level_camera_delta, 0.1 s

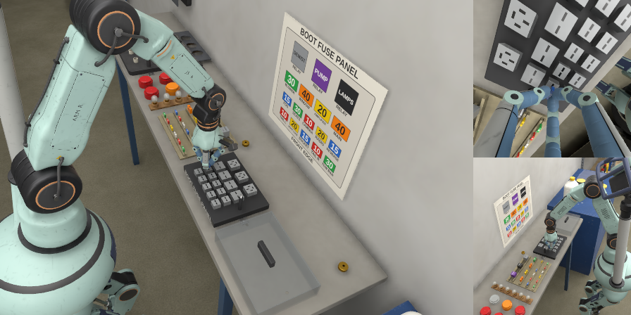R -34 809 822, 1 100 0, -90 1 -44, 1, tips 0 -11 146, 6 5 144, -6 5 144. Base. Camera 1753, 5 69 72, 100 -7 0

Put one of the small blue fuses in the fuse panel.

R500503500500500500527t500528481i473482475m527482475
